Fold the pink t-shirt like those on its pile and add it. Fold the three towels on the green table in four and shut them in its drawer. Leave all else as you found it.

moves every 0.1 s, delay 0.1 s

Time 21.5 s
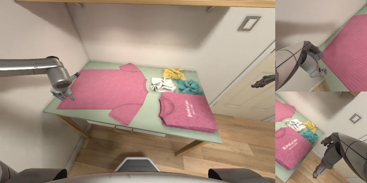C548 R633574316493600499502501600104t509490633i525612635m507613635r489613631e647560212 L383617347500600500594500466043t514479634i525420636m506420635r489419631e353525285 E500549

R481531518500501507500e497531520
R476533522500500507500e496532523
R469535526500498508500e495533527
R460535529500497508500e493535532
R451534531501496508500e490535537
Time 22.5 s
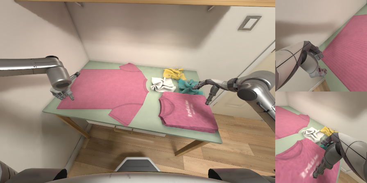C548 R586608345468594493487503599104t509490633i525612635m507613635r489613631e639591245 L383617347500600500594500466043t514479634i525420636m506420635r489419631e353525285 E500549

R407511521502487503500e473517560
R405507514503485502500e471511560
R404504506504484501500e470506560
R407501499504484500500e468500559
R410500491505483498500e467495557
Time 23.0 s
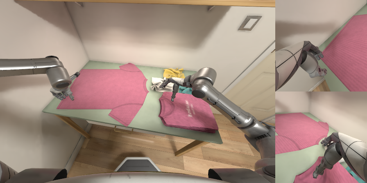C548 R537613353468594487461500592104t509490633i525612635m507613635r489613631e626598276 L384617347500600500594500466043t514479634i525420636m506420635r489419631e353525285 E500549

R416500485505483497500e466490554
R424501480505484497500e466486550
R433502476506484496500e467482545
R443504473506484495500e468479541
R451506472506485494500e470478537
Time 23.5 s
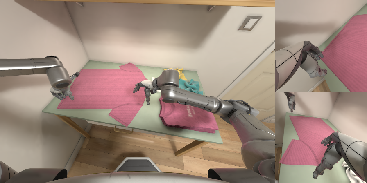C548 R495615343482598488434497575104t509490633i525612635m507613635r489613631e605590308 L384617347500600500594500466043t514479634i525420636m506420635r489419631e353525285 E500549

R460507473506487494500e472478532
R468508474506488494500e474479527
R476508476505489495500e477478523
R482508480505491495500e481478520
R487507483504492496500e483482515
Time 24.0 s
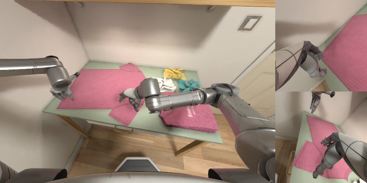C548 R480620331495600496419498559104t509490633i525612635m507613635r489613631e592578322 L384617347500600500594500466043t514479634i525420636m506420635r489419631e353525285 E500549

R492506486503493496500e487486511
R495505489502495497500e490490508
R497503493502497498500e493492506
Re496495503
hold
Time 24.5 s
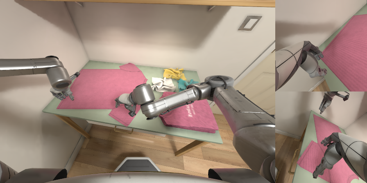C549 R477622326500600500415500552104t509490633i525612635m507613635r489613631e587573326 L384617347500600500594500466043t514479634i525420636m506420635r489419631e353525285 E500549

R501500499
hold
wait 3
R502498498
hold
hold
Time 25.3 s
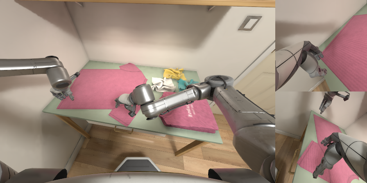C549 R477622326500600500415500553104t509490633i525612635m507613635r489613631e587574326 L384617347500600500594500466043t514479634i525420636m506420635r489419631e353525285 E500549

hold
R500500498t500502501i500498501m500497500r500497500 L498500500500499500500
R500501497t501506501i500494501m500494500r500494500 L494502500500498500500
R500502497t501509500i500491500m500491500r500491500 L490504500500497500500
R500502496t502510500i500492499m500490500r500490500 L488506500500496500500
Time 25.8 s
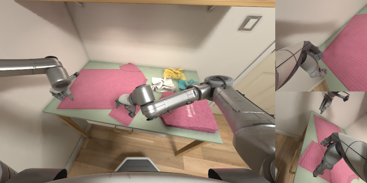C548 R477623326500600500415500553094t510496634i525605637m506607635r489607631e586574326 L381618347501600500595499469043t514479634i525420636m506420635r489419631e353526284 E500549

R499503496t502510500m500489500r500489500 L486507500500495500500
R499504496t502510500i500495499m500489500r500489500 L486507500500495501500
R499505496t502511500i500493500m500489500r500489500 L486508500501495501500
R499506496t502511500i500490500m500489500r500489500 L486509501501495500500
R498507496t502511500i500489500m500489500r500489500 L486509500500495500500
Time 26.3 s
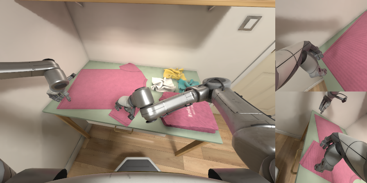C548 R476626324500600500415500553063t512512634i525594635m506590635r489590631e585577325 L373623348500600500597500477043t514479634i525420636m506420635r489419631e352528283 E500549

R498508496t501509500i500489500m500495500r500495500 L486509500500495500500
R499508496t500502500i500495500m500495500r500495500 L487510500500495500500
R499508496t500502500i500495500m500497500 L487510500500494501500
R499509496i500498500m500499500 L488510500500494501500
R499509496t501513498i500492499m500497499 L488511499500495501500
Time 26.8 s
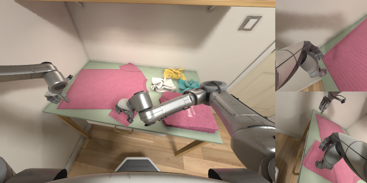C548 R475630322500600500415500553046t513520634i525583635m506582635r489582631e584581324 L366629348500600500599500487043t514479634i525420636m506420635r489419631e352531284 E500549

R498509496t500501500i500498500m500499500 L488511499501495500500
R498509497t500507499i500496499m500496499 L489510500501495500500
R499510497t499495501i500502501m500500501 L490511500500495500500
R499511497 L490511499500495501500
R498512496 L490512499500496501500
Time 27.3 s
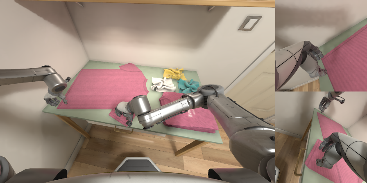C548 R473636321500600500415500553041t514523634i525580635m506580636r489581631e583586322 L360636349500600500600500497043t514479634i525420636m506420635r489419631e353535285 E500549

R498512496m500501500 L490512499
R499512497e498505498 L491511499501498500500
R499511498e498504499 L493510499
R499508498 L496508499500499500500
R500506498 L498505499500499500500
